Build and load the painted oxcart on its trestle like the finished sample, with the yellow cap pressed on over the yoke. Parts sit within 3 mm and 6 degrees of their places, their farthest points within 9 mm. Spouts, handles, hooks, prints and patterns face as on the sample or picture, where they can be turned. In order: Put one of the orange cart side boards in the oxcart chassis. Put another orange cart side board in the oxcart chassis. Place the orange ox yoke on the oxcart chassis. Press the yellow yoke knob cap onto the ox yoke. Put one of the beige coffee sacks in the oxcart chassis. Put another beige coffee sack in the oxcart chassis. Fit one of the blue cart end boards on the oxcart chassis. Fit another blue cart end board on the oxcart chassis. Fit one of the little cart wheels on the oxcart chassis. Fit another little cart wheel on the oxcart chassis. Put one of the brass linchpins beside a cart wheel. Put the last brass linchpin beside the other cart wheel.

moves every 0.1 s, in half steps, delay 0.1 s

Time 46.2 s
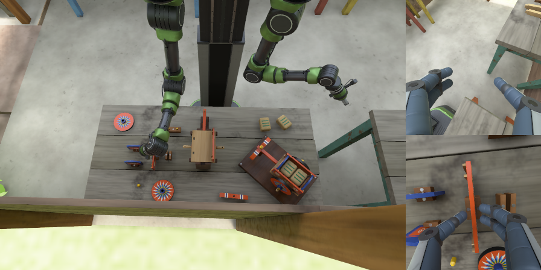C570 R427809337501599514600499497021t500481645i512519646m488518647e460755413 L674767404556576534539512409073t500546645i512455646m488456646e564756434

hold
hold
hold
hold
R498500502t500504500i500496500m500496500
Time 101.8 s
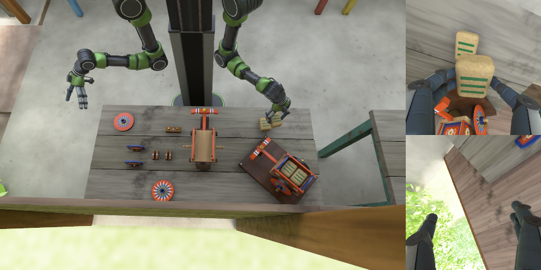C570 R333760392477559422581468451126t500425646i512574647m488574647e434756455 L592791380498597475599506516053t500535645i512465647m488465647e527756458

L379432463498562508500
L377434463498564508500
L375436463498564506500
L375440461498566506500
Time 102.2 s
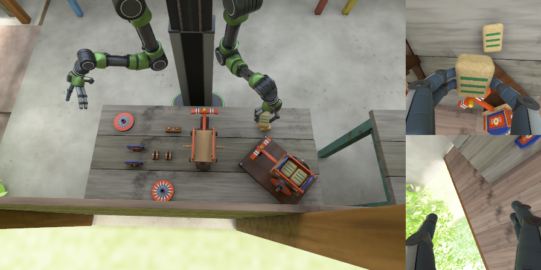C570 R333760392477559422581468451126t500425646i512574647m488574647e434756455 L573780373486597478598510482053t500535645i512465647m488465647e528756461

L373444459498566504500
L371448459498568504500
L369450457496570502500
L369456457496572502500
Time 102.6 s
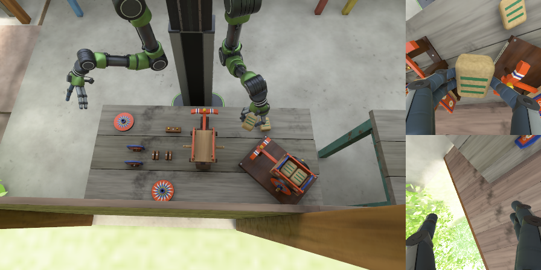C570 R333760392477559422581468451126t500425646i512574647m488574647e434756455 L553771367477596485585512448053t500535645i512465647m488465647e532756458

L367462459494574502500
L363470459492574502500
L361480459492576500500
L359494459490576500500
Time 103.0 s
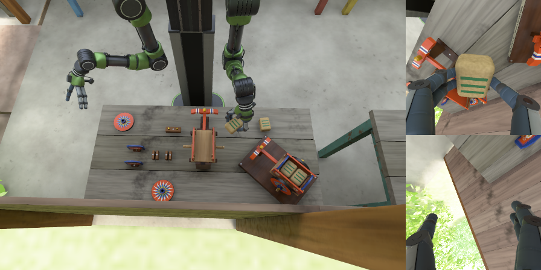C570 R333760392477559422581468451126t500425646i512574647m488574647e434756455 L532765360473596493558510419053t500535645i512465647m488465647e535757451

L361508461488576498500
L365524465488572500500
L373534471488566500500
L405542480490550500500
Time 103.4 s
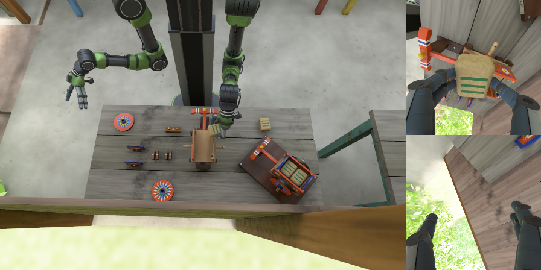C570 R333760391477559422581468451126t500425646i512574647m488574647e434756455 L510765354473596499520505402053t500535645i512465647m488465647e534757444

L440542487492532500500
L470532495
L488518498498506502500
hold
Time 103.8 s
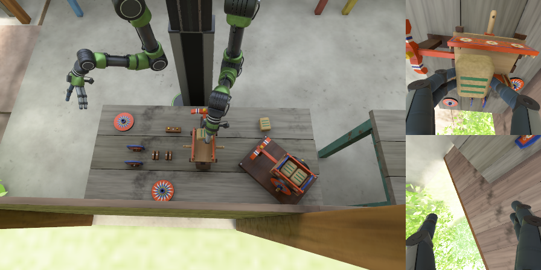C570 R333760391477559422581468451126t500425646i512574647m488574647e434756455 L497771351473596501498500400053t500535645i512465647m488465647e533757442

hold
hold
hold
L498510502
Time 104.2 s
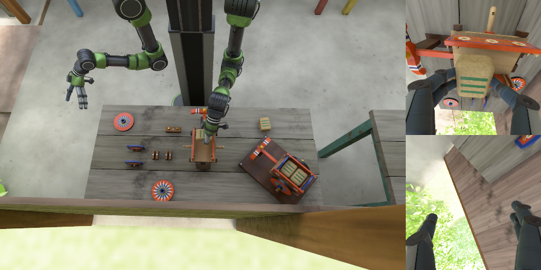C570 R333760391477559422581468451126t500425646i512574647m488574647e434756455 L497772351473596501497500400053t500535645i512465647m488465647e533757443

L498524504
L498542504
L498554504
L500558504
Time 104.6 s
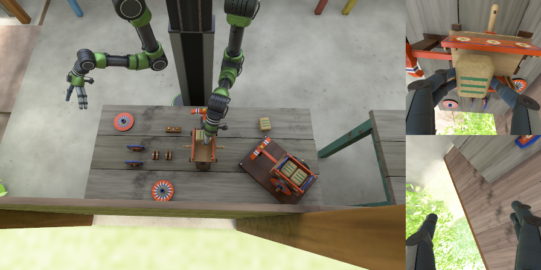C570 R333760392477559422581468451126t500425646i512574647m488574647e434756455 L496777351473596501497500400053t500535645i512465647m488465647e534757444

L500556502
L502544502
L502530502
L502516502500500500500
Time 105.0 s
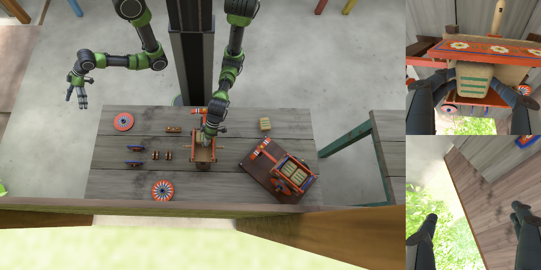C570 R333760391477559422581468451126t500425646i512574647m488574647e434756455 L496785351473596501497500400053t500535645i512465647m488465647e535757447

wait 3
L500500502t500490499i500508499m500508499
L500498502t500497500i500503500m500503500
Lt500501500i500499500m500499500
L500494502t500502500i500498500m500498500
L500482502t500503500i500497500m500497500
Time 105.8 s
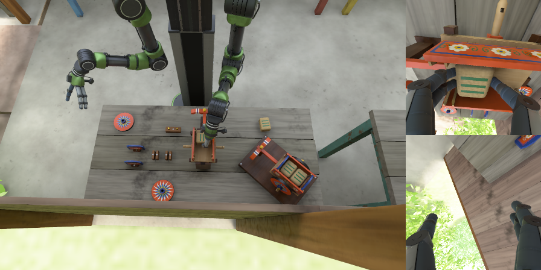C570 R333760392477559422581468451126t500425646i512574647m488574647e434756455 L496787351473596501497501400056t500537645i512464647m488464647e535757448

L502466502t500504500i500496500m500496500
L514444506500494500500t500508500i500492500m500492500
L530426509502484500500
L560420517502466498500
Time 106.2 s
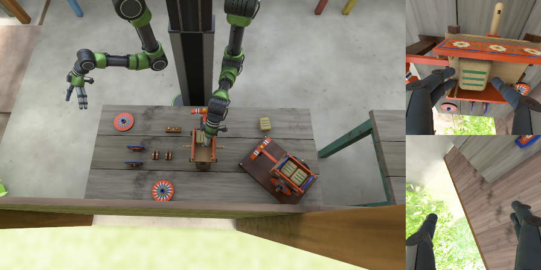C570 R333760391477559422581468451126t500425646i512574647m488574647e434756455 L497781351473596501498501400068t500543645i512458647m488458647e534757447

L589424522504450498500
L615444525504438496500
L631466527506432496500
L639494527506430494500
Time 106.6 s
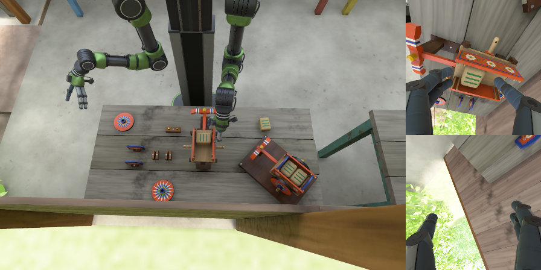C570 R333760392477559422581468451126t500425646i512574647m488574647e434756455 L511770354474596495525502403073t500546645i512456647m488456647e535757448

L639516525506432494500
L637538527506434494500
L633550527504436494500
L629562531504438494500
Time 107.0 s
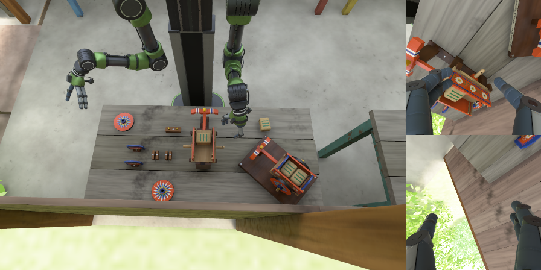C570 R333760392477559422581468451126t500425646i512574647m488574647e434756455 L533772358479597490558504419073t500546645i512456647m488456647e535757453

L625568535504440494500
L623574539504442494500
L619576543504442494500
L615578549504442494500
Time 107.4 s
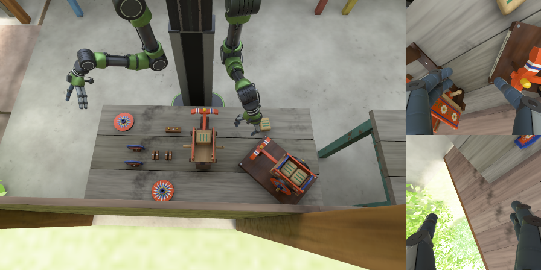C570 R333760392477559422581468451126t500425646i512574647m488574647e434756455 L553783363485598486582504443073t500546645i512456647m488456647e533756460

L611580555506442494500
L608580561506442494500
L604578570504442494500
L598574576504440494500
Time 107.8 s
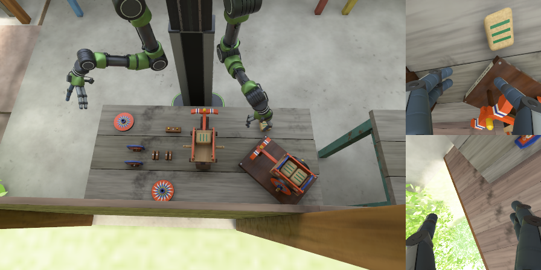C570 R333760392477559422581468451126t500425646i512574647m488574647e434756455 L571795371492599485596503471073t500546645i512456647m488456647e529755464

L588566580504440494500
L570552570504450494500
L549538557504462496500
L529522535
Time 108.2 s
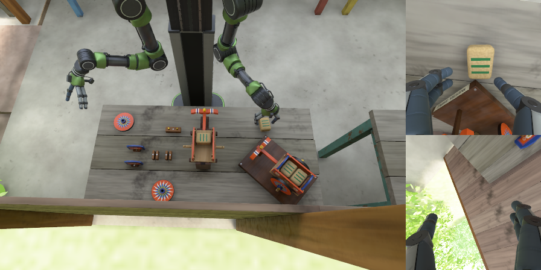C570 R333760392477559422581468451126t500425646i512574647m488574647e434756455 L584805383499599485600501502073t500546645i512456647m488456647e525755465

L514510518502488498500
hold
hold
hold
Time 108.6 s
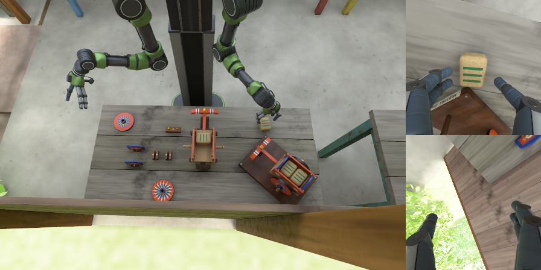C570 R333760392477559422581468451126t500425646i512574647m488574647e434756455 L587807386501599486600500509073t500546645i512456647m488456647e524755466

hold
L498510498
L498520496
L498532494
L498540492
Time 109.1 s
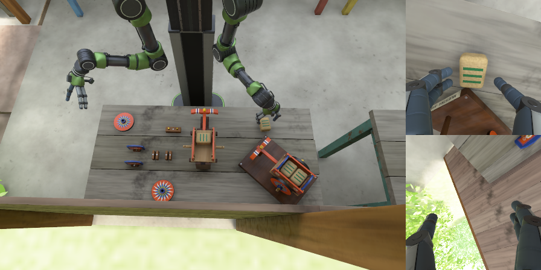C570 R333760392477559422581468451126t500425646i512574647m488574647e434756455 L586809385501599487600500509073t500546645i512456647m488456647e524755465

L498540494
L500534496
L500522498
hold
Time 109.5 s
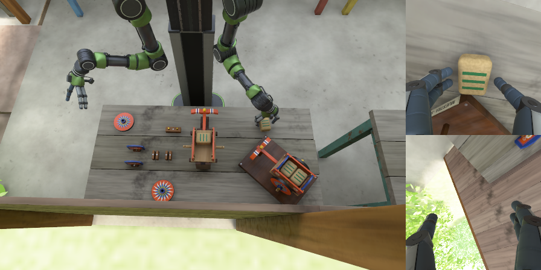C570 R333760392477559422581468451126t500425646i512574647m488574647e434756455 L586815384501599487600500509073t500546645i512456647m488456647e525755465

hold
hold
hold
L502504502498498500500t500491500i500508500m500508500
L502506500t500488500i500512500m500512500
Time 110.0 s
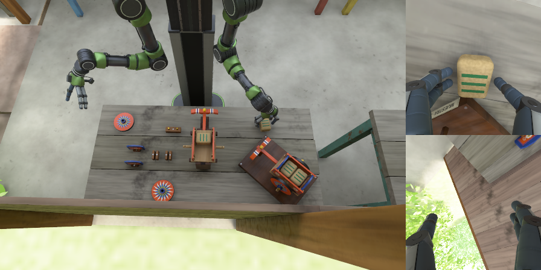C570 R333760392477559422581468451126t500425646i512574647m488574647e434756455 L586816384501599487600500509073t500546645i512456647m488456647e525755464

Lt500488500i500512500m500512500
Lt500498500i500502500m500502500
Lt500495499i500503499m500503499
Lt500489498i500507499m500507499
Lt500487497i500509498m500509498
hold
Lt500487498i500512498m500512498
